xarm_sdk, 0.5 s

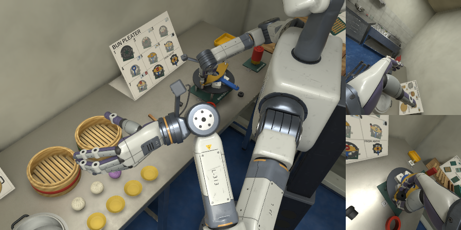R 402 -386 134, 0 0 -100, 7 -100 0, 25, tips 15 24 125, 24 64 126, 6 65 125, -10 42 56, -22 42 51. L 438 474 666, 98 -4 -22, -3 -100 4, 96, tips 15 12 123, 21 -106 124, 4 -106 125, -13 -107 122, -28 -104 102. Base. Camera 158 839 1220, 20 -64 -74, -94 -35 4
right.set_servo_cartesian([402.2, -385.5, 133.8, -179.9, -0.2, 3.9])
right.set_gripper_position(220)
right.move_thumb(15.2, 24.5, 124.6)
right.move_index(23.9, 63.8, 125.5)
right.move_middle(6.1, 64.9, 125.2)
right.move_ring(-9.9, 42.4, 55.9)
right.move_little(-21.6, 41.6, 50.5)
left.set_servo_cartesian([438.2, 474.3, 666.4, 169.4, -77.1, 8.7])
left.set_gripper_position(850)
left.move_thumb(15.0, 12.0, 123.1)
left.move_index(21.1, -105.6, 124.2)
left.move_middle(4.0, -106.2, 125.3)
left.move_ring(-12.6, -106.9, 121.5)
left.move_little(-28.2, -104.4, 102.2)
base.move(0.0, 0.0, 0.0)

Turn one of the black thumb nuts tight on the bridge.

right.set_servo_cartesian([402.4, -385.5, 132.9, -180.0, 0.1, 65.8])
right.set_gripper_position(305)
right.move_thumb(14.9, 21.7, 124.5)
right.move_index(23.9, 71.4, 125.6)
right.move_middle(6.1, 71.4, 125.3)
right.move_ring(-9.8, 40.2, 62.2)
right.move_little(-21.4, 39.8, 55.9)
left.set_servo_cartesian([438.2, 474.0, 666.6, 169.5, -77.1, 8.7])
base.move(0.1, 0.2, 0.0)
